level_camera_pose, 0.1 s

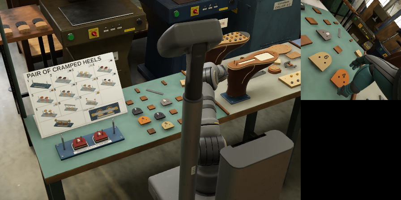R 237 1088 1531, 0 100 0, -45 0 89, 64, tips 12 1 104, 17 77 105, 3 77 105. Base. Camera 1133, -1 59 81, 100 2 0
R559772633500600500455500589064t500500500i500500500m500500500 B500500500

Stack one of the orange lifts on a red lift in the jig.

R559774633500600500455500589064t500501500
